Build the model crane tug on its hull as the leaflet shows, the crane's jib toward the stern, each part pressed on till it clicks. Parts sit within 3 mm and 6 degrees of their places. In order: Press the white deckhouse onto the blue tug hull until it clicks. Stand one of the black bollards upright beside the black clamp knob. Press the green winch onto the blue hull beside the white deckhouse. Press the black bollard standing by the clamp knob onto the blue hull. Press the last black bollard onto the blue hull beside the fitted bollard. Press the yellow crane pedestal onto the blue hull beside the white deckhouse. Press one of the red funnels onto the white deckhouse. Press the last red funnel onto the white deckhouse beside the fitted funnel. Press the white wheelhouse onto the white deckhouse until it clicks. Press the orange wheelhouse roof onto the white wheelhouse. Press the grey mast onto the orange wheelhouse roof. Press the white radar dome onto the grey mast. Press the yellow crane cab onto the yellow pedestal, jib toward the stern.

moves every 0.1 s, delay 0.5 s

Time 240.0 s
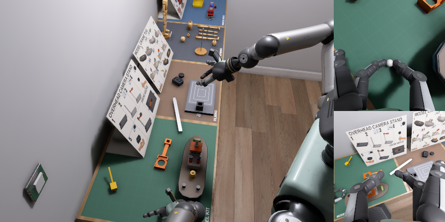C546 R538702491437571531542498591023t500479645i523598633m500520646r477602629e653645493 L504794393460579546580506559011t500516645i523405636m500487646r477405636e493697302

L502470503t500497499i500505503m500504499r500505503
L501459507i500499499m500503499r500499500e497474512
L501451511500501500500i500495497m500504499r500496497e496464518
L500445517t500496499m500506498r500496497e499458523
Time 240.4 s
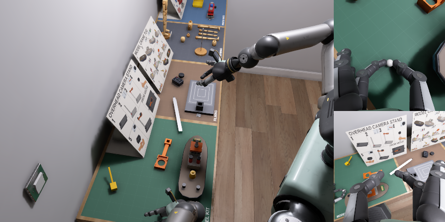C546 R538703491437571531542498591023t500479645i523598633m500520646r477602629e653645493 L504793393460580546580506559011t500516645i523412640m500487646r477413640e493695301

L500444523500501500500i500498499m500507497r500498499e501459528
L502446533500502500500t500495498i500502501m500508497r500501501e504458533
L505453541500503500500m500507497r500503502e506463539
L508461547499503500500t500497499i500501500m500503499r500501501e507472545
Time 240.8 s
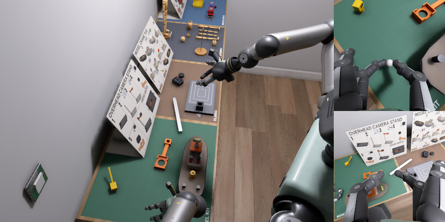C546 R538702491437571531542498591023t500479645i523598633m500520646r477602629e653645493 L504778395460579546581506559012t500516645i523416642m500486646r477416642e492684305

L513469553499503500500i500498499r500498499e508479550
L520479554500504500500i500496498m500504499r500496497e511485553
L528486555501504500500i500496498r500496497e514490556
L533493550501504500500e517495555
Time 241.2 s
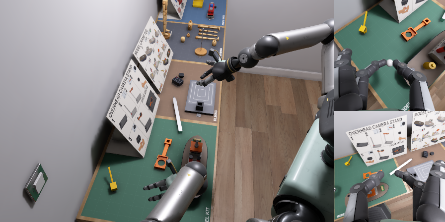C546 R538703491437571531542498591023t500479645i523598633m500520646r477602629e653645493 L504755407461579547582506557012t500516645i523414641m500487646r477414641e494667318

L537499542500505500500e519498550
L539502535501504500500
L537504526501503500500i500499499
L533508519501503500500
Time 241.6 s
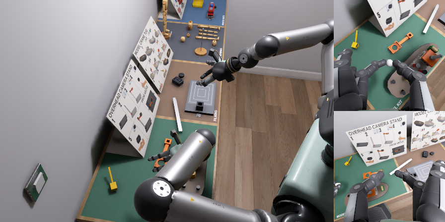C546 R538703491437571531542498591023t500479645i523598633m500520646r477602629e653645493 L510744430464580548585507552012t500516645i523412640m500486646r477413640e498659341

L528511513
L520511508500502500500
L512511503
L506509500
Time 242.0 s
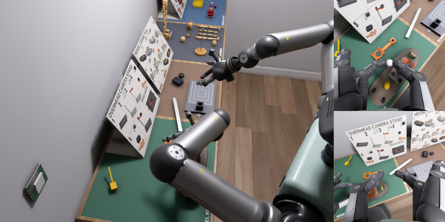C546 R538703492437571531542498591023t500479645i523598633m500520646r477602629e653645493 L526744448467580551588507547012t500516645i523411639m500486647r477410639e507659362

L502504498501500500500
hold
hold
L500499499
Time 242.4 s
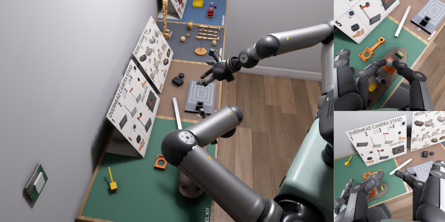C546 R538703492437571531542498591023t500479645i523598633m500520646r477602629e653645493 L537749454468580551589507544012t500516645i523410639m500486647r477410639e511662370

L499500498
L497503495
L497504494
hold
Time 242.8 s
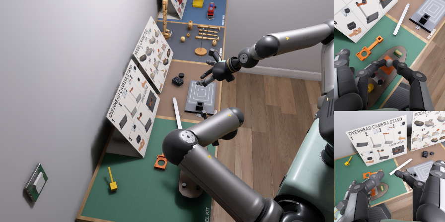C546 R538703491437571531542498591023t500479645i523598633m500520646r477602629e653645493 L537751454468579552589506544012t500516645i523410639m500486647r477410639e511662371

hold
hold
hold
hold
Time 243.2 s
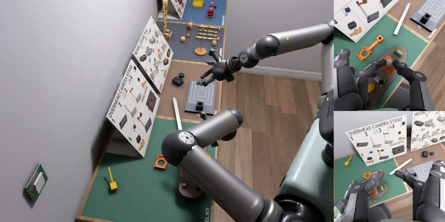C546 R538703492436571531542498591023t500479645i523598633m500520646r477602629e653645493 L536752453468579552589506544012t500516645i523410639m500486647r477410639e510663370

L499499498
L499499497
hold
hold
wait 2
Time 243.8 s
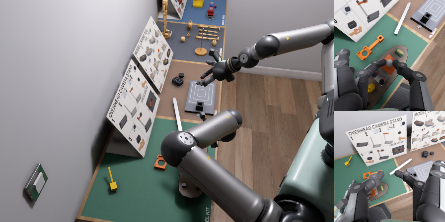C546 R538703492436571531542498591023t500479645i523598633m500520646r477602629e653645493 L536752453468579552589506544012t500516645i523410639m500486647r477410639e510663370

L501500500
hold
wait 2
L501501498501500500500
L501502498
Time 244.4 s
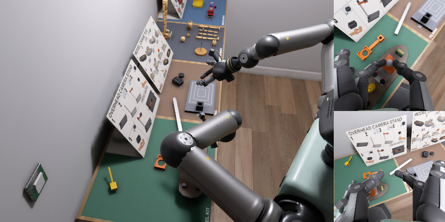C546 R538703491437571531542498591023t500479645i523598633m500520646r477602629e653645493 L536752453468579552589506544012t500516645i523410639m500486647r477410639e510663370

L500503498
L500503498
hold
L501500499
hold
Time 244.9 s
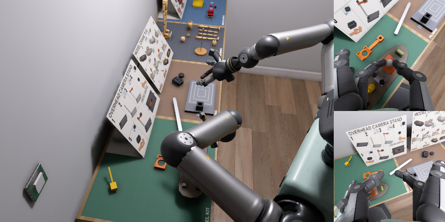C546 R538703491437571531542498591023t500479645i523598633m500520646r477602629e653645493 L536753453468579553589506544012t500516645i523410639m500486647r477410639e510664370

hold
L500500498t500496499i500499499m500508497r500498499
L500502498t500490496m500516493r500499500
L500504498t500484493i500503502m500525487r500503502
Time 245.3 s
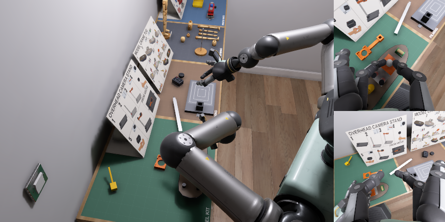C546 R538703492437571531542498591023t500479645i523598633m500520646r477602629e653645493 L536754453469579553589506545012t500516645i523410639m500486647r477410639e510665370

L500506499t500478489i500506503m500533481r500507504
L500507498t500475487i500506504m500537477
L500509498t500472484i500507504m500541472r500507504
L500511498499500499500t500469481i500505503m500545466r500507503
L500513498t500466478i500506503m500548461r500506503
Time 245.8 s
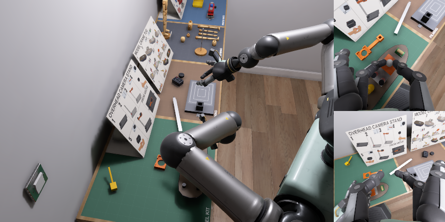C546 R538702491436571531542498591023t500479645i523598633m500520646r477602629e653645493 L536754453468579553589506545011t500515644i523409638m500487646r477409638e510665370

L500515497t500465477i500505502m500550458
L500499499499500500500r500502501
Lm500550459
hold
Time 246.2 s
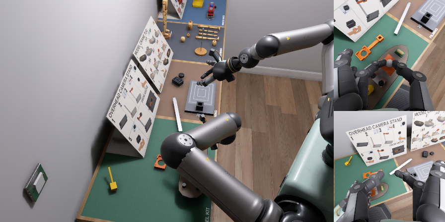C546 R538702491436571531542498591023t500479645i523598633m500520646r477602629e653645493 L536755453468578554589506545009t500514643i523416642m500487645r477417642e510666370

L500500497
L500500498
hold
L500499498
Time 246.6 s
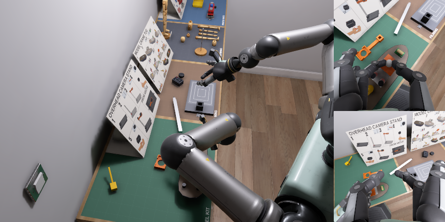C546 R538703492437571531542498591023t500479645i523598633m500520646r477602629e653645493 L536755453468579553589506545008t500513643i523422645m500487645r477421645e510666371

L500497497500500499500
L500496498t500466478m500549460r500501501
L500496498500500500500t500471483i500502501m500544469r500502501
Lt500470482m500545467
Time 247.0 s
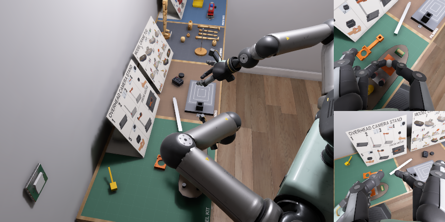C546 R538702491436571531542498591023t500479645i523598633m500520646r477602629e653645493 L536755453468579553589506545008t500513643i523422645m500487645r477422645e510665370

Lt500467478i500501501m500548461r500501500
Lt500465476m500549458
Lt500477488m500535479
L501498498t500496499m500507498
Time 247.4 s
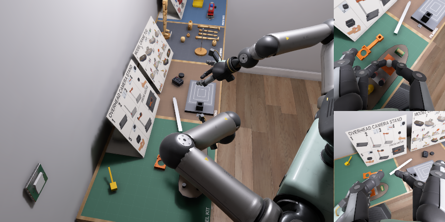C546 R538703492437571531542498591023t500479645i523598633m500520646r477602629e653645493 L536754453469579552589505545008t500514643i523423645m500487645r477423645e510665370

Lt500501500m500500501
Lm500499500
L500497498t500500499
L500494499t500500499m500500499
L500489499t500504500i500498499m500496499r500498499
L501482498t500508501i500487493m500493500r500487494
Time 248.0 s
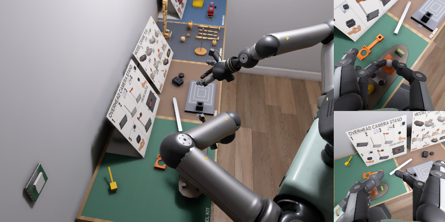C546 R538702491436571531542498591023t500479645i523598633m500520646r477602629e653645493 L536754453469579553589506545012t500515644i523423646m500486646r477424645e510665370

L502477498i500484492m500493500r500483491
L501475498i500484490m500495501
L501480499i500487491r500487491
L500489499i500490493r500489492
